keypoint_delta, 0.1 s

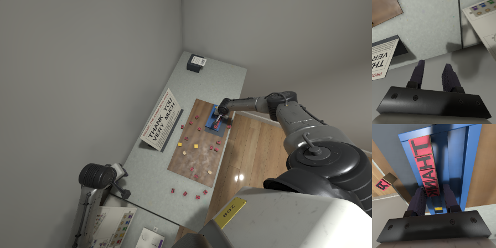R 247 924 415, 1 100 2, -91 1 41, 40. L -299 668 7, 0 100 0, -77 0 -64, 40. Base. Head -40 69. Camera 965, 0 93 36, 100 0 0

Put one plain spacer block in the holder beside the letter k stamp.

R499473497 L500500500500500500500500500 B500500500
